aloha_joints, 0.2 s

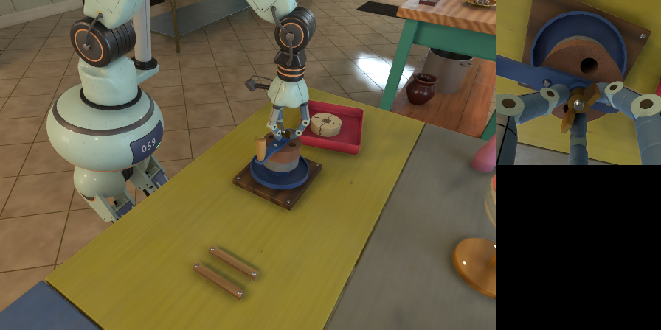R joints -5 22 104 -1 46 -66, 464 42 152, -1 0 -100, 32 95 0, 25, tips 0 -19 147, 18 11 148, -18 11 147. Torso joints 269. Base. Camera 679 -655 638, -31 70 -64, 90 43 3
[-0.088, 0.384, 1.820, -0.017, 0.800, -1.144, 0.18, 0.000, -0.019, 0.147, 0.018, 0.011, 0.148, -0.018, 0.011, 0.147, 0.269, 0.000, 0.000, 0.000]

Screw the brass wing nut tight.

[-0.088, 0.386, 1.818, -0.018, 0.802, -1.144, 0.02, 0.000, -0.015, 0.147, 0.010, 0.006, 0.146, -0.012, 0.007, 0.147, 0.269, 0.000, 0.000, 0.000]
